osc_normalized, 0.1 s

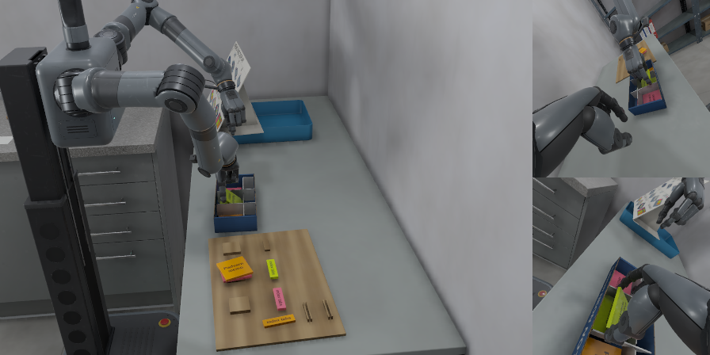R 427 -21 65, -3 -6 -100, 17 98 -6, 49, tips 15 0 124, 27 87 125, 6 45 64, -14 42 57. L 464 232 171, 4 -8 -100, -38 92 -9, 10, tips 17 -28 124, 25 -65 125, 6 -44 75, -13 -40 67. Base. Camera 454 -1511 909, 6 88 -47, 100 -9 -3

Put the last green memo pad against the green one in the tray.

[0.001, 0.000, -0.003, 0.000, 0.000, 0.000, 0.29, 0.000, 0.000, 0.000, 0.000, 0.000, 0.000, 0.000, 0.000, 0.000, 0.000, 0.000, 0.000, 0.000, 0.000, 0.000, 0.000, 0.000, 0.000, 0.79, 0.000, 0.000, 0.000, 0.000, 0.000, 0.000, 0.000, 0.000, 0.000, 0.000, 0.000, 0.000, 0.000, 0.000, 0.000]
